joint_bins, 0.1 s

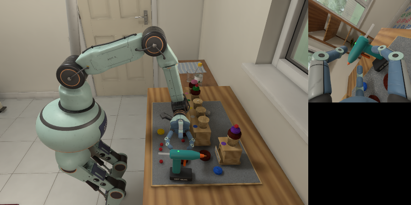R joints 0 56 101 -82 89 -14, 413 -250 887, -13 -99 -5, 0 5 -100, 67, tips 0 -42 146, 36 21 147, -36 21 147. Torso joints 259. Base. Camera 305 -843 1487, 1 83 -56, 100 -3 -3

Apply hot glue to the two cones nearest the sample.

133 129 128 125 127 129 119 128 128 128 128 128 128 128 128 128 128 128 128 128
